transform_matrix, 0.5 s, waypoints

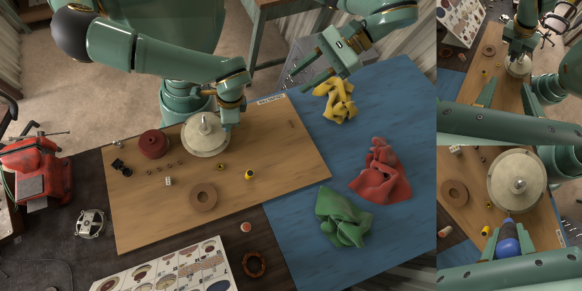R 483 55 217, 0 0 -100, -96 26 0, 29. L 501 237 359, -1 -71 -70, -100 1 0, 45. Base. Camera 770 -78 801, -36 13 -93, 34 94 0
right matrix: -0.263 -0.965 0.004 0.483 -0.965 0.263 0.002 0.055 -0.003 -0.003 -1.000 0.217; gripper: 0.029
left matrix: -0.005 -1.000 -0.009 0.501 -0.702 0.010 -0.712 0.237 0.712 0.002 -0.702 0.359; gripper: 0.045
base: 0.000 0.000 0.000

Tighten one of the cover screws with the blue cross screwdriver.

right matrix: -0.977 -0.211 0.002 0.484 -0.211 0.977 0.003 0.056 -0.002 0.003 -1.000 0.213; gripper: 0.019
left matrix: -0.005 -1.000 -0.009 0.501 -0.702 0.010 -0.712 0.237 0.712 0.003 -0.702 0.359
